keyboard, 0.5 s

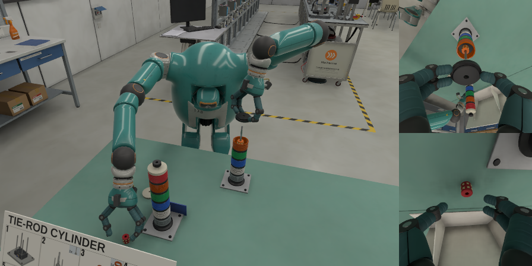R -232 700 513, -3 86 -50, 98 -6 -16, 64, tips 0 -41 141, 12 40 142, -12 40 142. L 157 447 800, -19 97 -13, 50 -2 -87, 46, tips 0 34 132, 12 -29 131, -12 -30 130. Base. Camera 746, 0 54 84, 100 -1 0

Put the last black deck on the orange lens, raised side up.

L> f47 k1 l1 x15
